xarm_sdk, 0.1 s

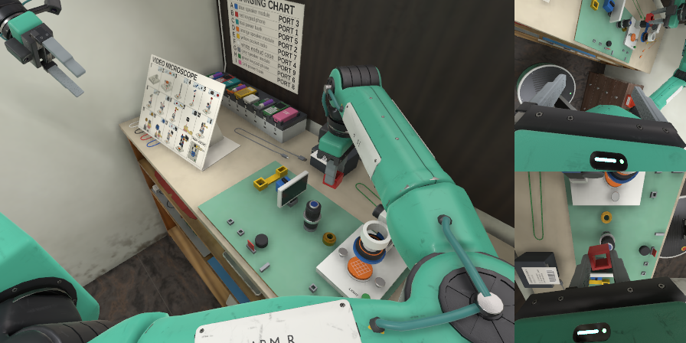R 604 -374 217, 0 -1 -100, -99 14 0, 32. L 405 145 406, 13 -64 -76, -17 -77 62, 110. Camera 132 -470 651, 62 40 -68, 52 -85 -3
right.set_servo_cartesian([604.0, -373.9, 217.4, -179.7, -0.3, -98.2])
right.set_gripper_position(246)
left.set_servo_cartesian([404.5, 145.1, 406.3, 140.7, -12.1, -3.0])
left.set_gripper_position(850)

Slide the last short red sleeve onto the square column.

right.set_servo_cartesian([605.7, -426.1, 253.3, -179.5, -0.7, -102.2])
right.set_gripper_position(6)
left.set_servo_cartesian([405.1, 145.0, 406.2, 140.7, -12.1, -3.0])
